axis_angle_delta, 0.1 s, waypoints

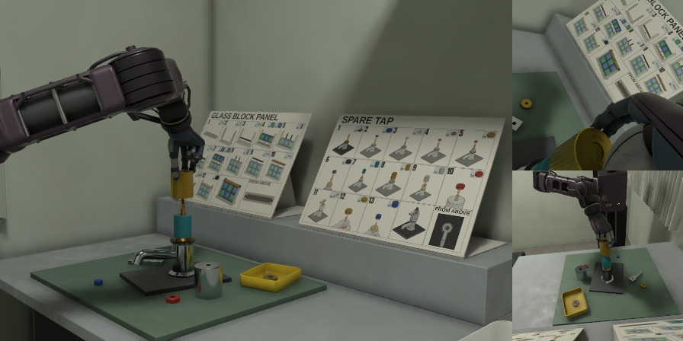R 556 -85 1047, 0 0 -100, 87 48 0, 42, tips 12 12 104, 20 66 105, 5 66 105, -9 35 47, -18 35 43. Camera -186 -1143 1202, 67 74 -11, 74 -67 1

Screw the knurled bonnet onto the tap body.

position: 0.0 0.0 -5.0; rotation: 0.33 -0.94 0.01 0.1; gripper: 2.7; thumb: 0.1 2.2 -0.5; index: -0.1 -1.1 -0.2; middle: 0.0 -1.2 -0.3; ring: 0.1 -0.1 0.1; little: 0.1 -0.1 0.1
